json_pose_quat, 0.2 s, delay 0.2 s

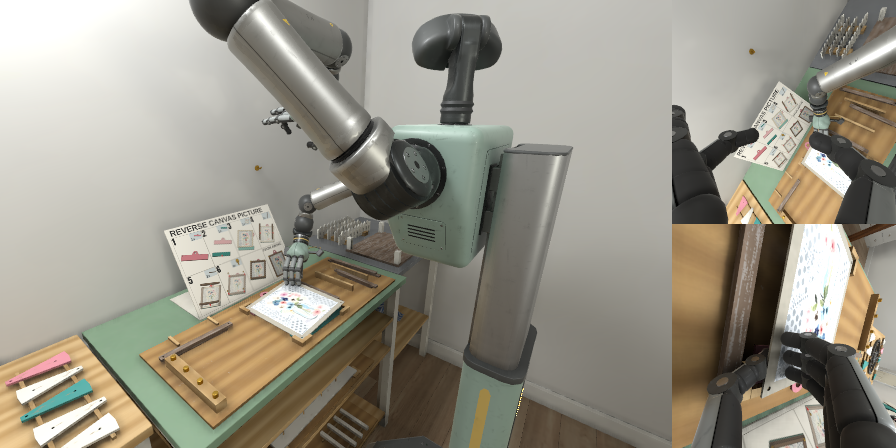R 553 -4 46, -32 59 -74, -27 70 67, 8, tips 0 -19 147, 23 6 142, 0 6 142, -23 7 142. L 498 12 547, 68 -35 -65, -73 -45 -52, 53, tips 0 36 132, 23 -103 129, 0 -34 134, -23 -102 129. Base. Camera -177 715 611, 57 -76 -32, -79 -61 2
{"right": {"position": [0.553, -0.004, 0.046], "rotation": [0.105, 0.186, -0.915, -0.343], "gripper": 0.008, "thumb": [0.000, -0.019, 0.147], "index": [0.023, 0.006, 0.142], "middle": [0.000, 0.006, 0.142], "ring": [-0.023, 0.007, 0.142]}, "left": {"position": [0.498, 0.012, 0.547], "rotation": [0.057, -0.744, 0.521, -0.415], "gripper": 0.053, "thumb": [0.000, 0.036, 0.132], "index": [0.023, -0.103, 0.129], "middle": [0.000, -0.034, 0.134], "ring": [-0.023, -0.102, 0.129]}, "base": [0.000, 0.000, 0.000]}

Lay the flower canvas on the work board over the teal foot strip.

{"right": {"position": [0.551, 0.002, 0.042], "rotation": [0.083, 0.196, -0.947, -0.242], "gripper": 0.000, "thumb": [0.000, -0.016, 0.145]}, "left": {"index": [0.023, -0.102, 0.130], "middle": [0.000, -0.035, 0.134]}, "base": [0.000, 0.000, -0.001]}
